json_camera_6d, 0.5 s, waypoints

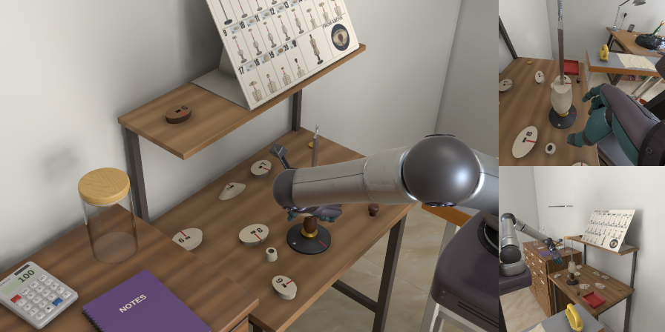R 133 99 1383, -20 48 85, 89 -27 36, 51, tips 15 2 125, 15 91 125, 6 44 74, -10 40 66, -21 39 59. Base. Camera 1070, 0 -80 -60
{"arm": {"position": [0.133, 0.099, 1.383], "rotation": [-0.406, -0.836, 0.370, 0.891, -0.271, 0.365], "gripper": 0.051, "thumb": [0.015, 0.002, 0.125], "index": [0.015, 0.091, 0.125], "middle": [0.006, 0.044, 0.074], "ring": [-0.010, 0.040, 0.066], "little": [-0.021, 0.039, 0.059]}, "base": [0.000, 0.000, 0.000]}

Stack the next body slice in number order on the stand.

{"arm": {"position": [0.119, 0.156, 1.380], "rotation": [-0.816, -0.569, 0.106, 0.461, -0.529, 0.712], "gripper": 0.051, "thumb": [0.015, 0.001, 0.125], "index": [0.015, 0.091, 0.125], "middle": [0.006, 0.043, 0.074], "ring": [-0.010, 0.040, 0.066], "little": [-0.021, 0.039, 0.059]}, "base": [0.000, 0.000, 0.000]}
